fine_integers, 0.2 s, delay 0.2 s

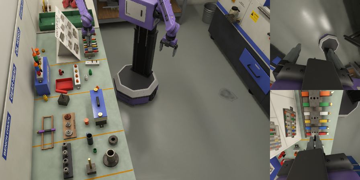R 512 -191 136, 0 0 -100, -82 58 0, 9. L 380 431 246, 0 0 -100, 0 -100 0, 94. Base. Camera 1646 858 1351, -57 -30 -76, -52 85 6
51245,-19088,13594,14427,-27904,60,886,38021,43121,24553,31415,-3,-5,9400,0,0,0

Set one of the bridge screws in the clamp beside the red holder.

51336,-19095,11159,14426,-27907,63,44,38024,43108,24557,31415,-3,-1,9400,-5,0,2
